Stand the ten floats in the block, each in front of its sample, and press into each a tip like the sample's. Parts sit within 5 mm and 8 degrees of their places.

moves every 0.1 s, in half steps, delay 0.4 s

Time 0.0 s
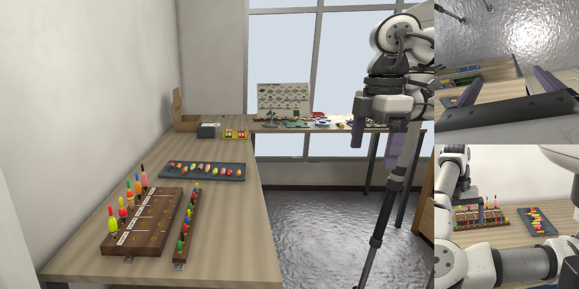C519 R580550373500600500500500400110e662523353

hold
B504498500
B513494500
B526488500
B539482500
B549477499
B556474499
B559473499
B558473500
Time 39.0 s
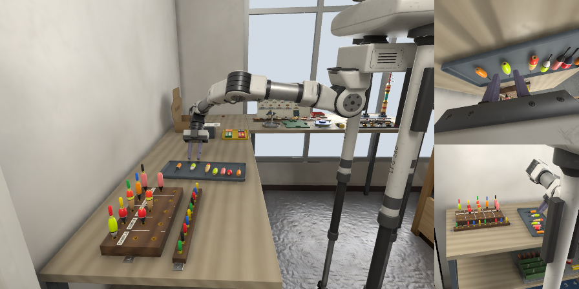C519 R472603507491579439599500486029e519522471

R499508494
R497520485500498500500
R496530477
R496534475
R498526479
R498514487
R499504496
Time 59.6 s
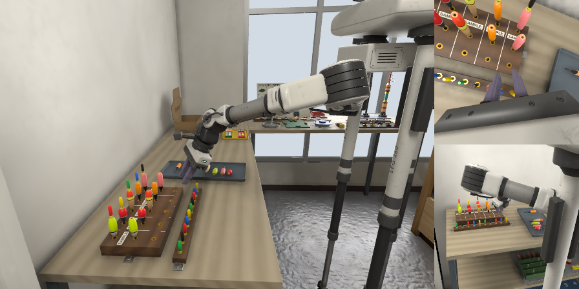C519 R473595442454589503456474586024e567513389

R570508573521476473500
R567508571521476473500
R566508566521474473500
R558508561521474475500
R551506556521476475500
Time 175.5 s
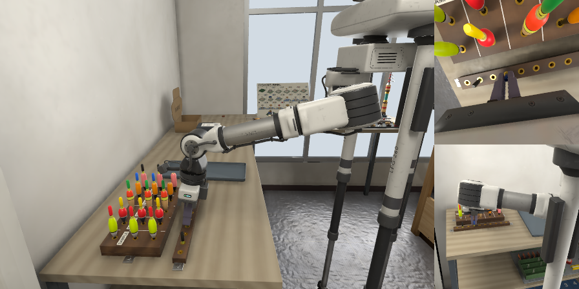C519 R477606398484599500506501600007e573524384

R462448566
R456460578
R453466581
R456468576
R462474566
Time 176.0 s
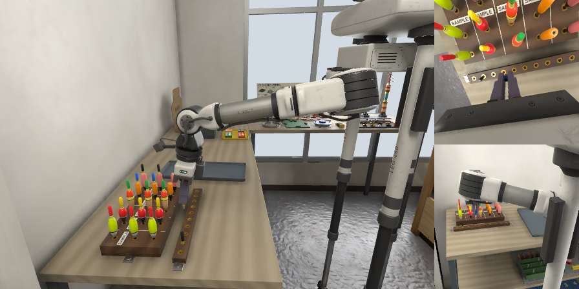C519 R474591403484599500506501600007e571517386

R474486546
R485498528
R494504511
R497506504
hold
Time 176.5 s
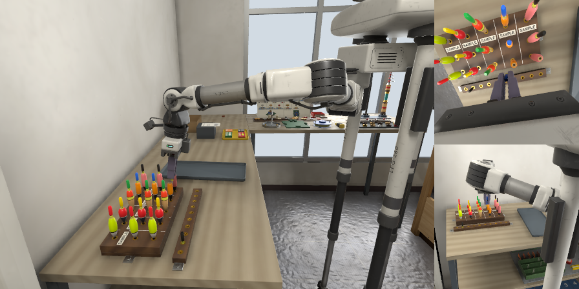C519 R463581423484599500506501600007e557512396

hold
hold
hold
hold
hold
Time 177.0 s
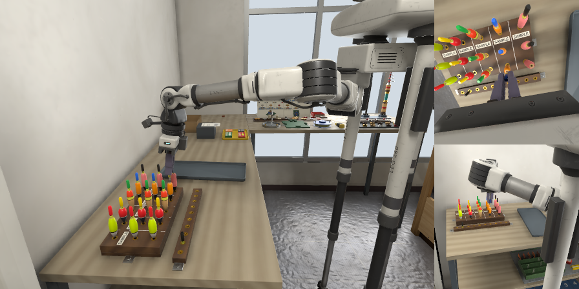C519 R461582426484599500506501600007e555513396

R500506500
R498510500
R498514500
R500516500
R500518500
R500518500
R498520500
R496524499
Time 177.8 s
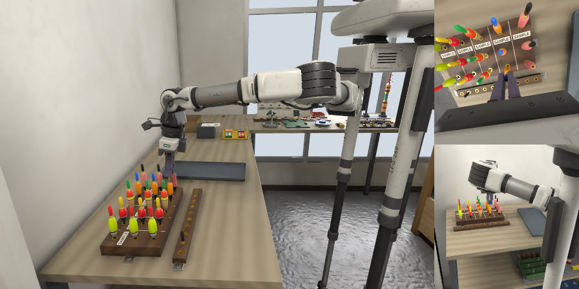C519 R461585426484599500506501600007e555514396

R496520499
hold
hold
R500510498500500498510
R500502498500500500513
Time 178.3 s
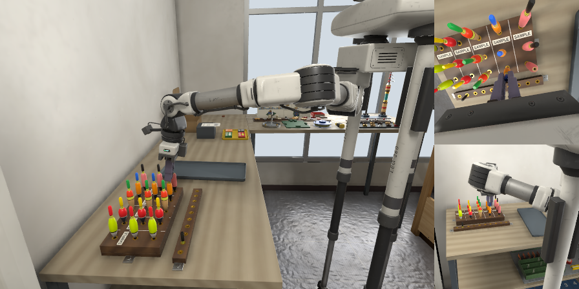C519 R461587426483599500506501600007e554516396

R500500500
hold
hold
hold
R500494498
R500488498
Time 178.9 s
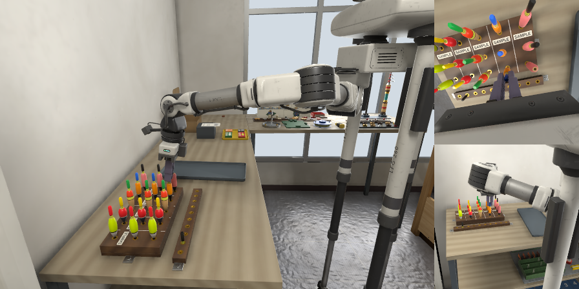C519 R461587426483599501506500600020e555516396

R500470498
R503454494
R511448473
R519454451
R525474429
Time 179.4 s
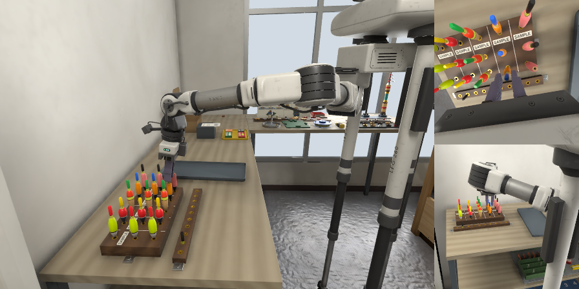C519 R461586426483599500506501600020e555514396

R528496420
R531522414
R532544412
R532560412
R532564412
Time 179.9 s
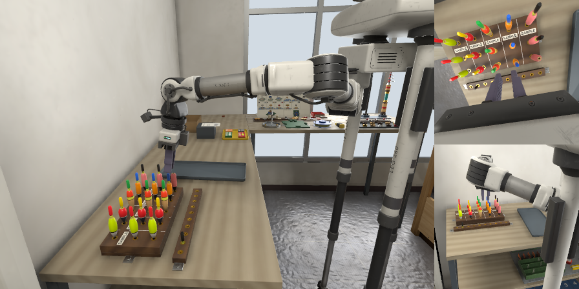C519 R464576417483599500506501600020e561510393

R531566414
R528564420
R521558441
R513552462
R507550483498500500500
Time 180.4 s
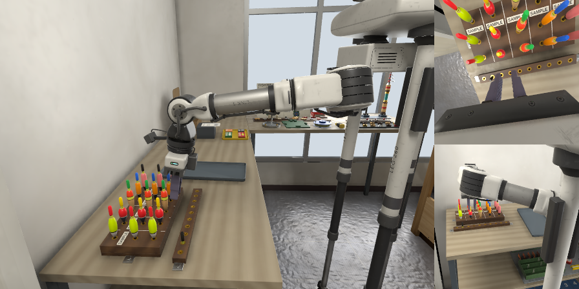C519 R473588392483599501506500600020e572519385

R503550494
R500540502
R498524500
R500510500
hold
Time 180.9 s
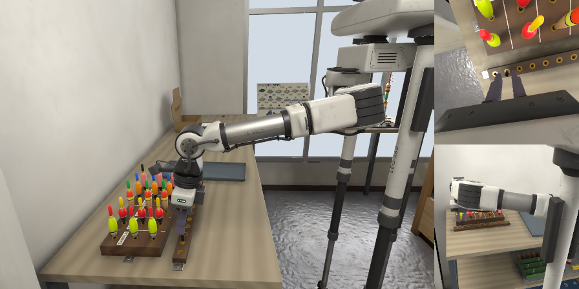C519 R477602381483599500506501600020e574527383

hold
hold
hold
R500498500500500500479
hold
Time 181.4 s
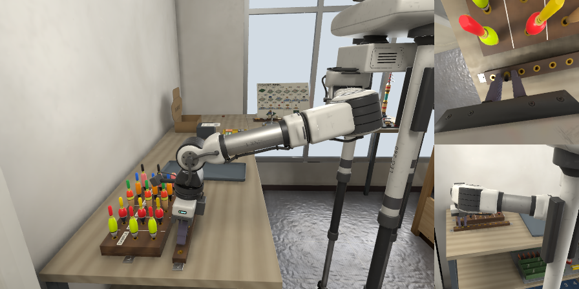C519 R476607381483599500506501600020e574528383

R500500500
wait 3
R500498500
R500494500
R500478500
R500456502
R496432511
